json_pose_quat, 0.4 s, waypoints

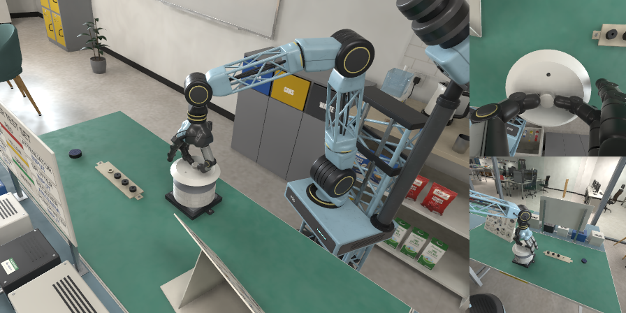R 601 -103 157, -1 4 -100, 41 -91 -4, 22, tips 0 -25 158, 30 98 175, 0 20 159, -30 94 176. Base. Camera 904 725 826, -39 -72 -57, -91 40 12
{"arm": {"position": [0.601, -0.103, 0.157], "rotation": [0.021, -0.977, -0.212, 0.000], "gripper": 0.022, "thumb": [0.000, -0.025, 0.158], "index": [0.030, 0.098, 0.175], "middle": [0.000, 0.020, 0.159], "ring": [-0.030, 0.094, 0.176]}, "base": [0.000, 0.000, 0.000]}

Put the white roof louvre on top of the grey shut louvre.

{"arm": {"position": [0.601, -0.104, 0.147], "gripper": 0.007, "thumb": [0.000, -0.018, 0.155], "middle": [0.000, 0.010, 0.155]}}
